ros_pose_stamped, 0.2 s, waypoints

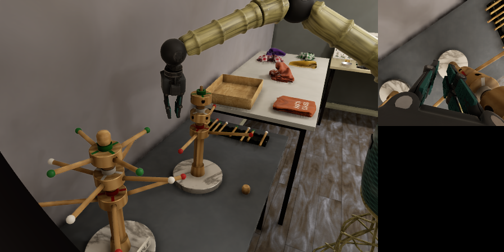R 848 132 324, 10 -11 -99, -72 -69 1, 21. Camera 330 903 756, 44 -76 -47, -86 -51 2
pose: {position: {x: 0.8484, y: 0.1320, z: 0.3240}, orientation: {x: 0.917, y: -0.391, z: 0.067, w: 0.032}}
gripper: {position: 0.0207}

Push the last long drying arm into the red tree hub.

pose: {position: {x: 0.8849, y: 0.0885, z: 0.3288}, orientation: {x: 0.963, y: -0.260, z: 0.074, w: 0.021}}
gripper: {position: 0.0205}
